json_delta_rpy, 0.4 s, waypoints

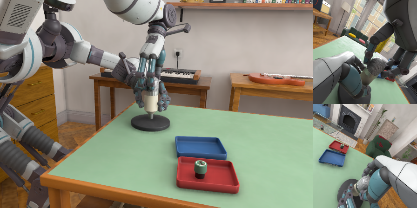R 653 -206 150, 0 0 -100, -27 -96 0, 42, tips 18 25 153, 33 87 155, 6 89 154. L 649 -202 77, 15 -88 -44, -99 -17 0, 44, tips 21 -26 153, 31 -90 155, 5 -91 155. Camera 780 -1011 323, -13 95 -29, 99 15 3

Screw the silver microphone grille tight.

{"right": {"position": {"x": -1.5, "y": -0.1, "z": 43.8}, "rotation": {"roll": 0.1, "pitch": 0.0, "yaw": 0.4}, "grip": 0.57, "thumb": {"thumb_x": 3.0, "thumb_y": -11.6, "thumb_z": 0.2}, "index": {"index_x": -2.5, "index_y": 15.5, "index_z": 0.0}, "middle": {"middle_x": 0.0, "middle_y": 14.7, "middle_z": 0.0}}, "left": {"position": {"x": -2.5, "y": 11.0, "z": 9.4}, "rotation": {"roll": 0.3, "pitch": 0.2, "yaw": -0.1}, "grip": 0.59, "thumb": {"thumb_x": 0.0, "thumb_y": 13.0, "thumb_z": 1.0}, "index": {"index_x": -1.0, "index_y": -13.9, "index_z": -0.2}, "middle": {"middle_x": 1.0, "middle_y": -12.3, "middle_z": -0.5}}}
